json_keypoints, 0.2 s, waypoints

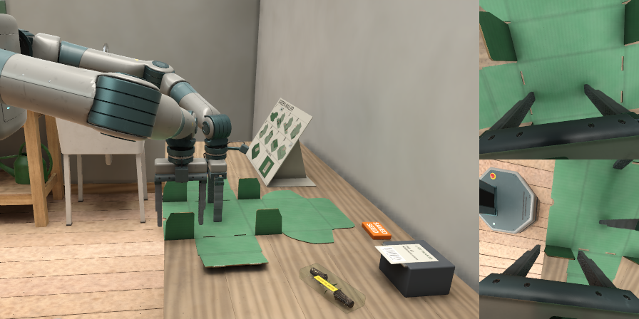R 542 -159 58, 0 0 -100, 100 1 0, 96. L 656 3 15, 0 0 -100, 1 -100 0, 128. Base. Camera 483 -1150 542, 20 93 -30, 98 -19 5
{"right": {"points": [542.6, -158.6, 178.2, 484.3, -159.2, 58.4, 600.3, -158.4, 58.1]}, "left": {"points": [656.0, 3.2, 134.7, 656.5, -70.5, 14.7, 655.7, 77.0, 14.8]}, "base": [0.0, 0.0, 0.000]}

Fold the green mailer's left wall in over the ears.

{"right": {"points": [559.7, -158.9, 187.3, 502.2, -158.9, 67.1, 618.2, -158.1, 67.5]}, "left": {"points": [655.5, 4.2, 116.9, 656.4, -69.6, -3.2, 655.6, 78.3, -3.1]}, "base": [0.0, -0.2, 0.000]}
